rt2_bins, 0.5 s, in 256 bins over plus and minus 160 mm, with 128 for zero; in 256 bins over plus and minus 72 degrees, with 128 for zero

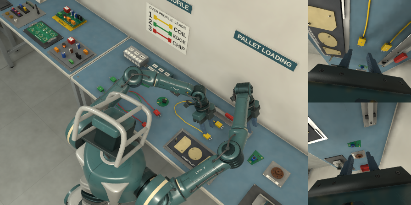R 589 -296 1000, 0 -48 -88, 100 0 0, 38. L 493 -135 922, -2 -44 -90, 100 -3 -1, 44. Base. Camera -276 -469 2168, 45 40 -80, 69 -73 2

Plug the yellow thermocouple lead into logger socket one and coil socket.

0 128 128 128 128 128 128 166 128 127 120 128 128 128 168 128 128 128
